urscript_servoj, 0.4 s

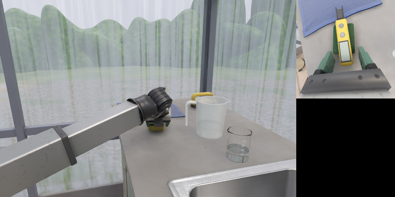R joints 22 101 161 198 37 -73 -55, 871 -258 958, 60 38 -70, 53 -85 0, 66. Camera 152 -662 1288, 82 51 -27, 53 -85 -2
servoj([0.3784, 1.7583, 0.161, 0.198, 0.6393, -1.2820, -0.9665])
rq_move(76)

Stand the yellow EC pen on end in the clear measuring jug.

servoj([0.3789, 1.7572, 0.161, 0.198, 0.6477, -1.2772, -0.9683])
rq_move(185)
